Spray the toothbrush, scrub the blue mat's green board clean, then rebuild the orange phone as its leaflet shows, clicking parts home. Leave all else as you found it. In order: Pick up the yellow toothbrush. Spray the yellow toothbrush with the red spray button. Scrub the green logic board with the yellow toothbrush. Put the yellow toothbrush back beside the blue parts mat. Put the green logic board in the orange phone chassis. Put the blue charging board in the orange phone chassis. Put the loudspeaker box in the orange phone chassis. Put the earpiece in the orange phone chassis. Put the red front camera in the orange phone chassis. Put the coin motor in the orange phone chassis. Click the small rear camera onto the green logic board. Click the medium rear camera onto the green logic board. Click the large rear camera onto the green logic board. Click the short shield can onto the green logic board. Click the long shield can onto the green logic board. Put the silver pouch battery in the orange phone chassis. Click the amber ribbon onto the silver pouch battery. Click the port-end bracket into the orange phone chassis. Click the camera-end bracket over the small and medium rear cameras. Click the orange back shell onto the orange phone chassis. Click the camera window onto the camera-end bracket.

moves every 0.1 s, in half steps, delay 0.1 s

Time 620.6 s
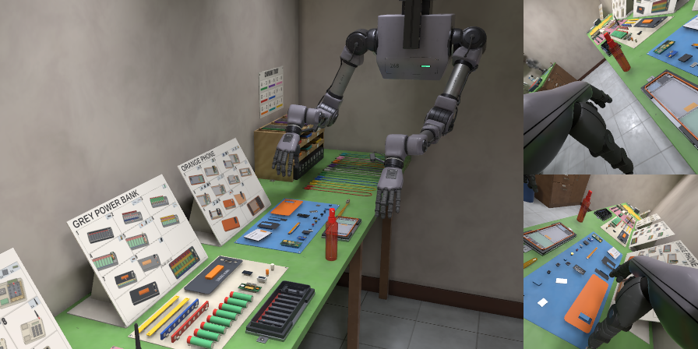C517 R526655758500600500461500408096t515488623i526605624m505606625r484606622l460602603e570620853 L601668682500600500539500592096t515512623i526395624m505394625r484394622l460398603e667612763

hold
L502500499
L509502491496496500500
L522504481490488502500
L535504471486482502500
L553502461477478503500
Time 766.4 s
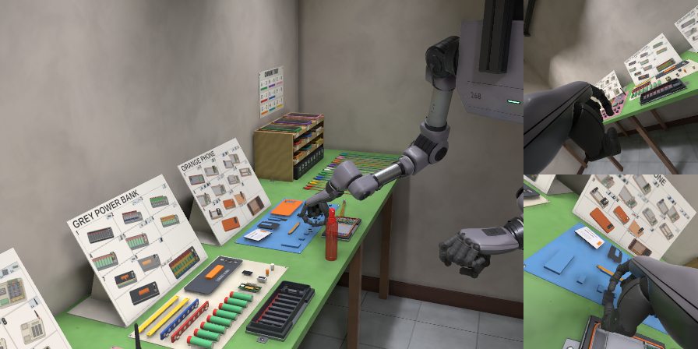C517 R546683682500600500415500552010t515528608i522562610m505544563r488541557l473538552e641619697 L602641515450587499586550503010t516471608i522436610m505457574r489460566l473463559e719622551

R559514489
R532518492t501506498r500501500l500501499
R514516496500500500500
R504512500
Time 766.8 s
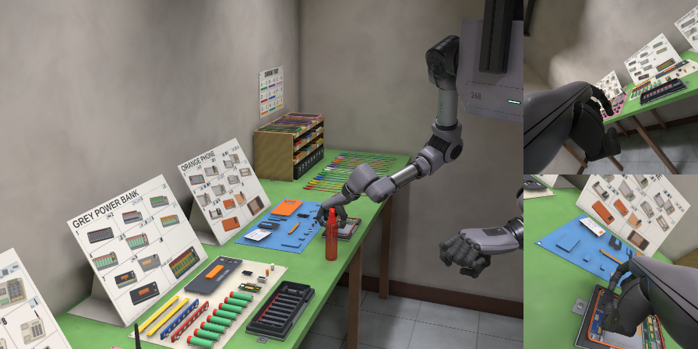C517 R557685680500600500415500553011t515528608i522562610m505545563r488543556l472540551e653619696 L602641515450587498586550503010t516471608i522436610m505457574r489460566l473463559e719622551

hold
hold
hold
R500506500
R500512500
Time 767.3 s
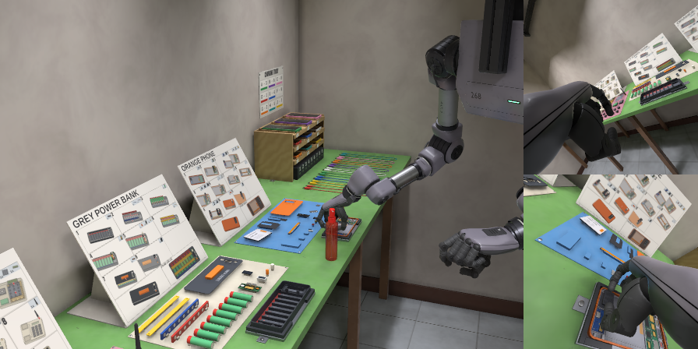C517 R557687681500600500415500553011t515528609i522562610m505545563r488543556l472540551e653619695 L602641515450587498586550503010t516471608i522436610m505457574r489460566l473463559e719622551

R500512500
hold
R500502500
hold
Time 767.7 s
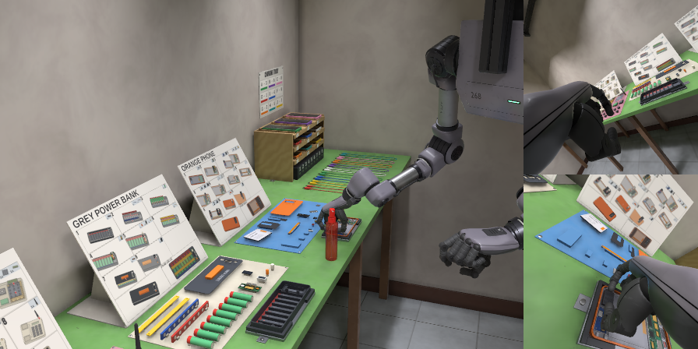C517 R557689681500600500415500553011t515528609i522562610m505545563r488543556l472540551e653619694 L602641515450587498586550503010t516471608i522436610m505457574r489460566l473463559e719622552

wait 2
Rt501503499i500497498
Rt500499500i500499500
Ri500501500
Rt500499500
Rt500498500i500503500m500500501r500499501l500500501
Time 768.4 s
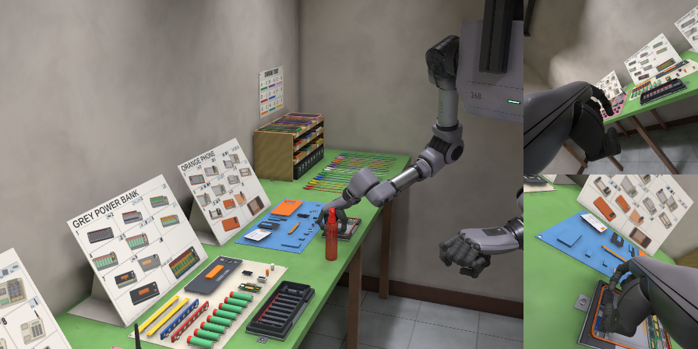C517 R557689681500600500415500553011t515527609i522562610m505545563r488543556l472540551e653619694 L602641515450587498586550503010t516471608i522436610m505457574r489460566l473463559e719622551

Rt500496500i501506500m500499505r500498505l500499504
Rt500497500m500498507r500499505l501498505
Rt500499500m500499507r500499505l501498506
Rm500500506r500499505
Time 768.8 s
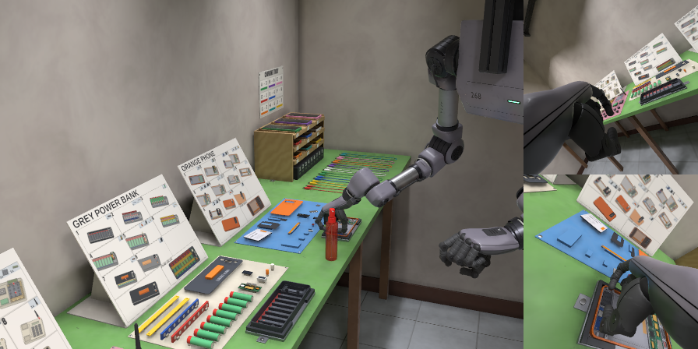C517 R557689681500600500415500553017t515524608i523568610m505543567r488541560l473539554e653619694 L602641515450587498586550503010t516471608i522436610m505457574r489460566l473463559e719622551

Rl500500503
R500498500
R500496500
R501490502r500500501
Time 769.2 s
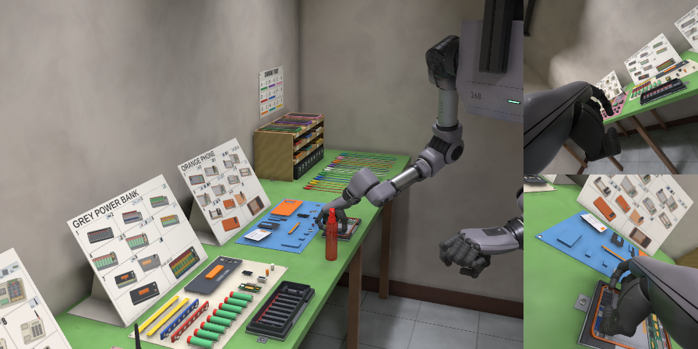C517 R557689681500600500415500553017t515524608i523569610m505543573r489540565l473538559e653619694 L602641515450587498586550503010t516471608i522436610m505457574r489460566l473463559e719622551

R502484504m500500501
R505480506
R507476510
R508478512
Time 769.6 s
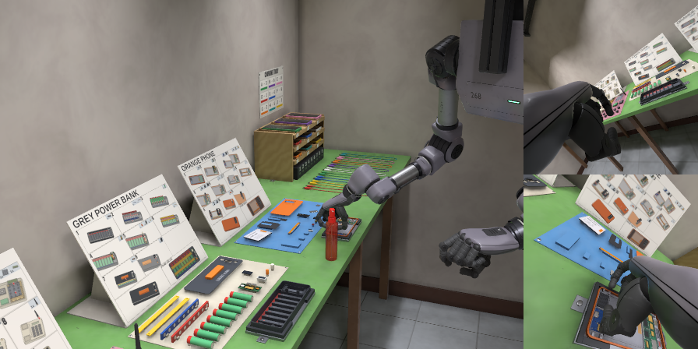C517 R558685681500600500415500553017t515524608i523569610m505543574r489540566l473538559e654618696 L602641515450586498586550503010t516471608i522436610m505457574r489460566l473463559e719622551

R504486509
R502494504
R500498500
hold
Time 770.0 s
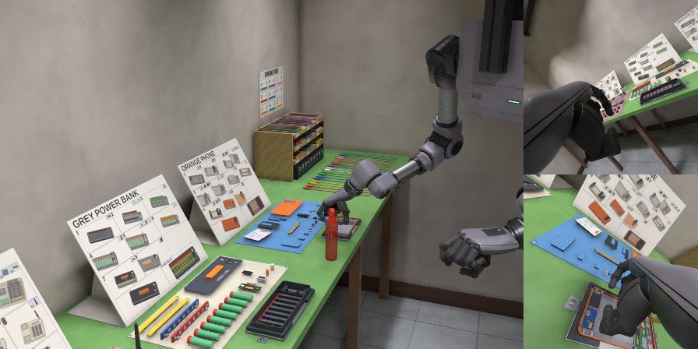C517 R559682683500600500415500553017t515524608i523569610m505543574r489540566l473538559e654616700 L602641515450587498586550503010t516471608i522436610m505457574r489460566l473463559e719622551

hold
R500488500
R500476500
R500474500
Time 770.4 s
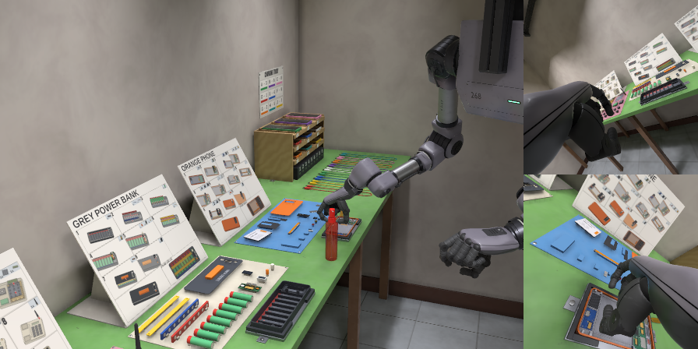C517 R559681683500600500415500553017t515524608i523569610m505543574r489540566l473538559e654616700 L602641515450587498586550503010t516471608i522436610m505457574r489460566l473463559e719622551

R500478500
R500484500
R501492502
hold
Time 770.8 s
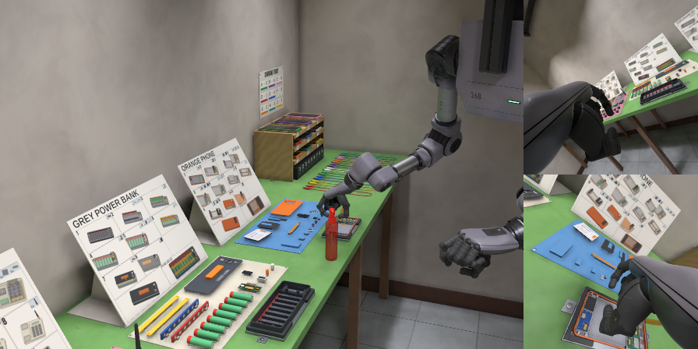C517 R559676683500600500415500553017t515524608i523569610m505543574r489540566l473538559e654615703 L602641515450586498586550503010t516471608i522436610m505457574r489460566l473463559e719622551

hold
hold
B502500497
B506500489
B512501476
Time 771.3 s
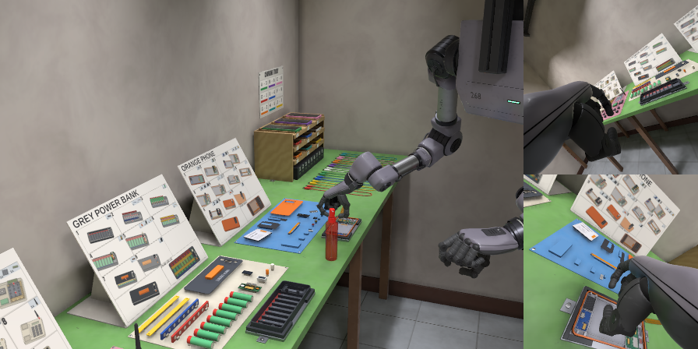C517 R559676684500600500416500554017t515524608i523569610m505543574r489540566l473538559e654614703 L601641515450587499587550503010t516471608i522436610m505457574r489460566l473463559e718622551

R497498499 B518502464
B525502452
B530502443
B534502435
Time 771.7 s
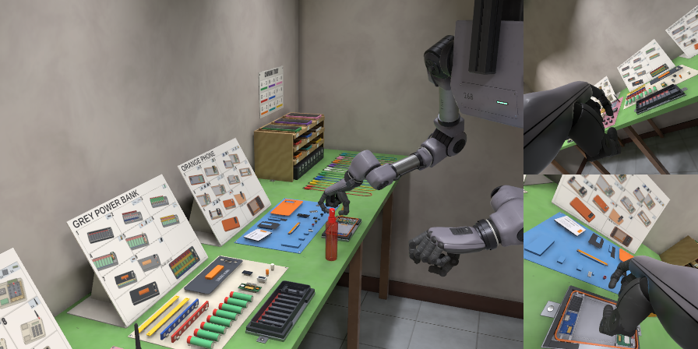C517 R561676692500600500422500563017t515524608i523569610m505543574r489540566l473538559e657614701 L583641520450587505586550493010t516471608i522436610m505457574r489460566l473463559e706622543

B536502429
B539502423
B540502421
B540502422
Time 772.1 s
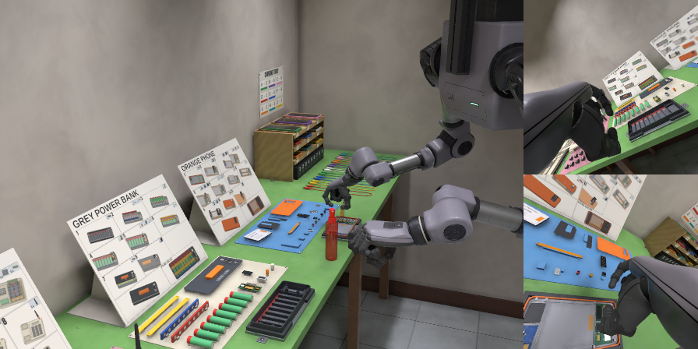C517 R565676706500600500438500578017t515524608i523569610m505543574r489540566l473538559e661614695 L550641533452587515583550474010t516471608i522436610m505457574r489460566l473463559e677622531

B539502424
B537502428
B533502435
B529502443
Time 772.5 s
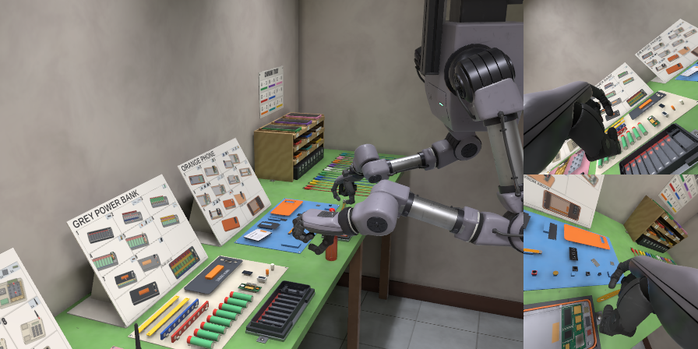C517 R572676718500600500454500589017t515524608i523569610m505543574r489540566l473538559e665614688 L524641551456587524576550459010t516471608i522436610m505457574r489460566l473463559e643622524

B524501453
B518501465
B512501476
B505501489
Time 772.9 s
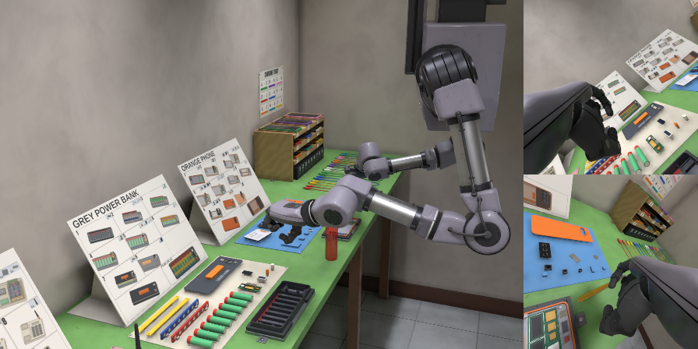C517 R579676727500600500468500595017t515524608i523569610m505543574r489540566l473538559e666614683 L506641570460587531569550448010t516471608i522436610m505457574r489460566l473463559e621622524

hold
hold
R486502489500494500500t501503500i500497500 B500500500
R469504474500484500500t501501499i500498499
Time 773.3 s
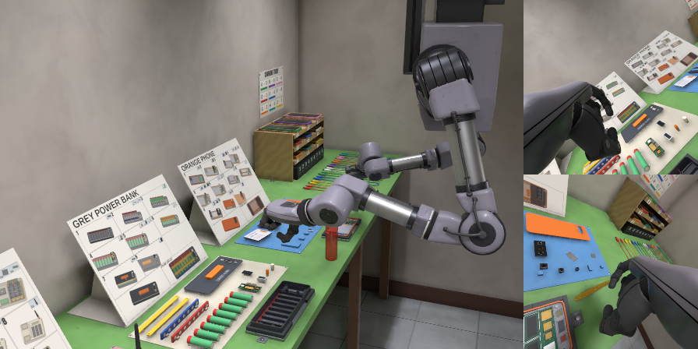C517 R580676727500600500469500595017t515524608i523569610m505543574r489540566l473538559e666614682 L506641571461587531568550447010t516471608i522436610m505457574r489460566l473463559e618622524

R452508456500476500500t501505499i500494498m500500498r500500499l500500499
R441510445500470500500t500501500i500498500m500501500r500500501l500500501
R432510436500464500500i500498500r500500501
R430510437500464500500t500505498i500494498m500500499r500500498l500500499
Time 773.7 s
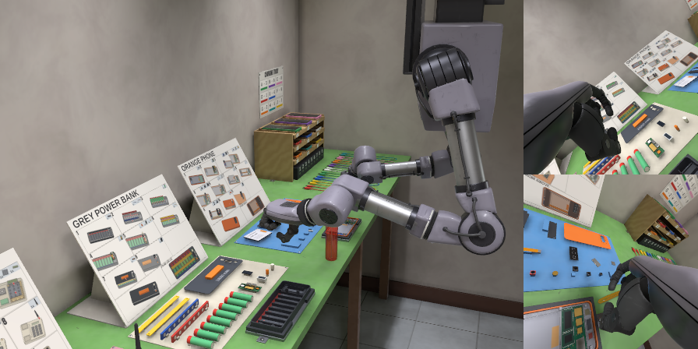C517 R569678718500600500451500587012t516527608i522564609m505544574r489540566l473538559e660620672 L505641571461587531568550447010t516471608i522436610m505457574r489460566l473463559e618622524

R430510437500464500500t499501500i500501500m500500501r500499500l500499500
R430510437499464503500i500502501r500500501
R430512437499462503500m500500501r500500501l500500501
R430512437500464500500
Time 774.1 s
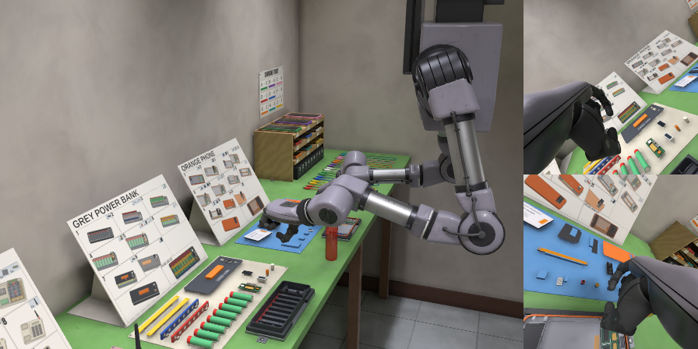C517 R554680704500600500430500571010t515529608i522564609m505544574r489540566l473537559e649625658 L505641571461587531568550447010t516471608i522436610m505457574r489460566l473463559e618622524

R437512443500468500500
R444516448498470501500
R463520466498478501500
R478520481
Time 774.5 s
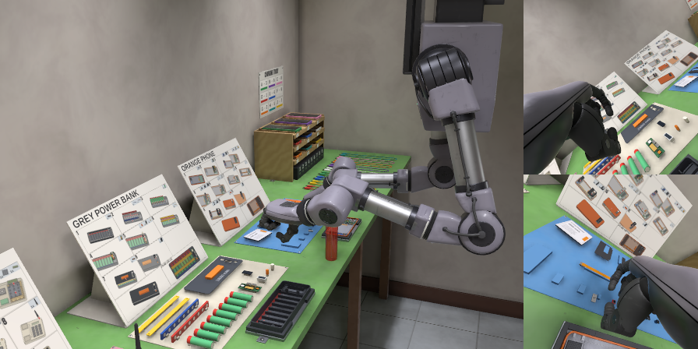C517 R541684692500600500415500553011t515528608i522564610m505544574r489540566l473538560e637626649 L505641571461587531568550447010t516471608i522436610m505457574r489460566l473463559e618622524

R495516494500496500500
R499510498
R501506502
hold
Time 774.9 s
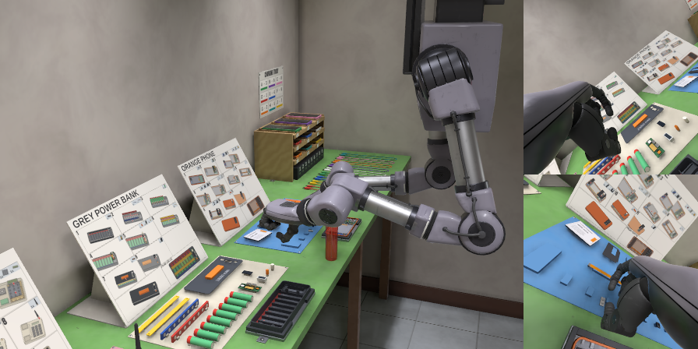C517 R540686691500600500413500550011t515528608i522564610m505544574r489540566l473538560e635627648 L505641571461587531568550447010t516471608i522436610m505457574r489460566l473463559e618622524

R500500500
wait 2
R500514500
R497526499500498500500
R498528501
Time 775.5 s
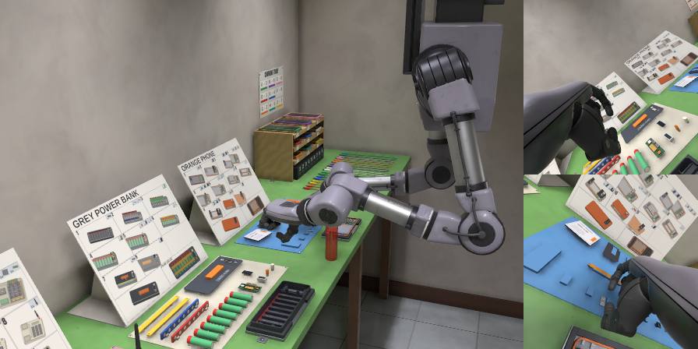C517 R540688691500600500413500550011t515528608i522564610m505544574r489540566l473538560e635627649 L505641571461587531568550447010t516471608i522436610m505457574r489460566l473463559e618622524

R500522500500498500500
R500514500
R500508500
hold
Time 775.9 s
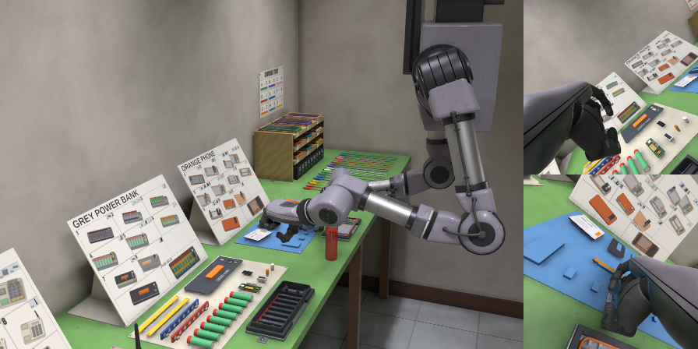C517 R540692691501600500413500549011t515528608i522564610m505544574r489540566l473538560e634627650 L505641571461587531568550447010t516471608i522436610m505457574r489460566l473463559e618622524

hold
Rt501503500i500499500
Rt500506500i499496500
hold
Ri500496500
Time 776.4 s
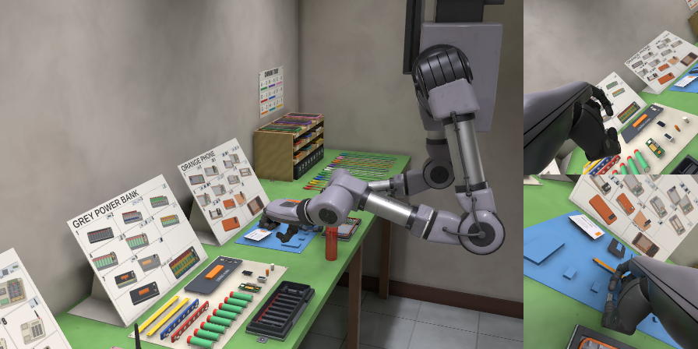C517 R539693691500600500413500549006t515532608i522562609m505544574r489540566l473538560e634627650 L505641571461586531568550447010t516471608i522436610m505457574r489460566l473463559e618622524

Ri499496500
Rt500499500i500498500
Ri500499499m500500499l500500499
Rt501502499i500498499m500500497r500500497l500500497
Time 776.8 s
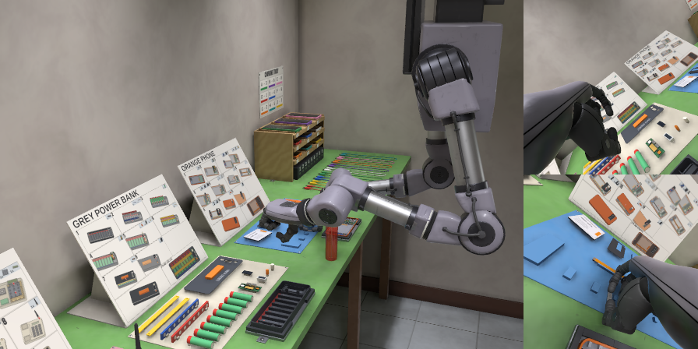C517 R539693691500600500413500549004t515533608i522559609m505544574r489540566l473538560e634627650 L505641571461586531568550447010t516471608i522436610m505457574r489460566l473463559e618622524

Ri500498499
Rt501503499i500496499m500500497r500500497l500500497
Rm500500497r500500497l500500498
Rm500500497l500500498
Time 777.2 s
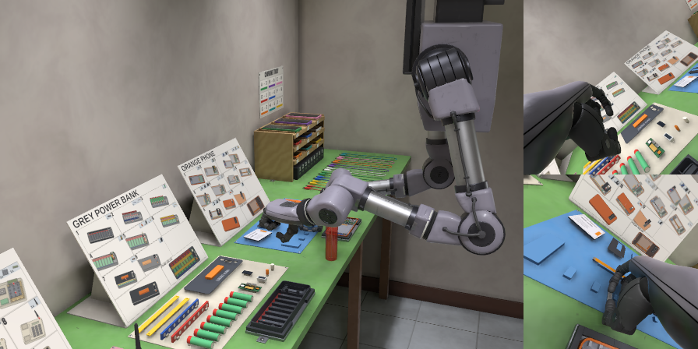C517 R539693691500600500413500549003t515533608i522559609m505544571r489540563l473538556e634627650 L505641571461586531568550447010t516471608i522436610m505457574r489460566l473463559e618622524

Rm500500497r500500497l500500498
R502498499m500500497r500501497l500501498
R502482499m500500497l500501498
R503462503
